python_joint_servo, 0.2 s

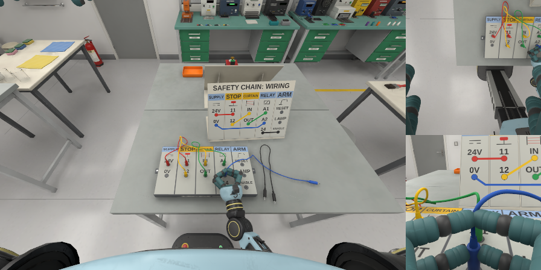R joints -31 9 -28 99 41 33 46, 400 -95 932, 99 13 0, 13 -99 -1, 0, tips 19 -5 108, 19 7 109, -19 11 108, -19 -11 108. L joints 153 23 -138 53 -39 115 -74, 467 272 1468, 0 0 -100, 0 -100 0, 112, tips 19 66 131, 19 -66 131, -19 -66 131, -19 66 131. Torso joints 832. Base. Head 0 53. Camera 125 1 1524, 61 0 -80, 0 -100 0
right.servo_j([-0.539, 0.158, -0.484, 1.722, 0.723, 0.570, 0.810])
right.gripper.move(0.000)
right.move_thumb(0.019, -0.005, 0.108)
right.move_index(0.019, 0.007, 0.109)
right.move_middle(-0.019, 0.011, 0.108)
right.move_ring(-0.019, -0.011, 0.108)
left.servo_j([2.672, 0.410, -2.403, 0.919, -0.675, 2.004, -1.292])
left.gripper.move(0.112)
left.move_thumb(0.019, 0.066, 0.131)
left.move_index(0.019, -0.066, 0.131)
left.move_middle(-0.019, -0.066, 0.131)
left.move_ring(-0.019, 0.066, 0.131)
torso.move(0.832)
base.move(0.000, 0.000, 0.000)
head.move(0.001, 0.919)

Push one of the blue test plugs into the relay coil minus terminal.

right.servo_j([-0.520, 0.162, -0.493, 1.682, 0.718, 0.593, 0.830])
right.move_thumb(0.019, 0.004, 0.101)
right.move_index(0.019, -0.008, 0.096)
right.move_middle(-0.019, -0.004, 0.096)
right.move_ring(-0.019, 0.004, 0.096)
left.servo_j([2.667, 0.406, -2.402, 0.911, -0.675, 2.006, -1.294])
